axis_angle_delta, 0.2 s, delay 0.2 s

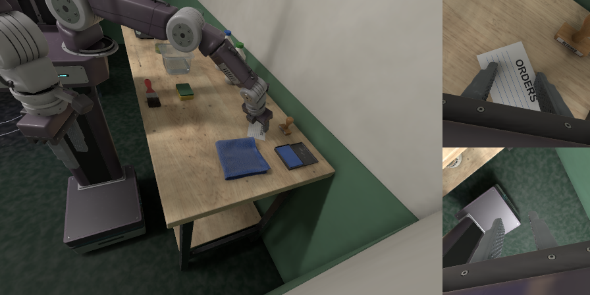R 381 125 153, 0 0 -100, 93 -36 0, 40. L 256 755 19, -21 49 -84, 92 40 0, 59. Camera 781 271 574, -58 36 -73, 37 92 15

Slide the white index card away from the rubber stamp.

right position: 0.0 0.0 0.0
left position: -0.2 -0.3 -0.2; rotation: -0.26 -0.07 0.96 1.4; gripper: 6.0
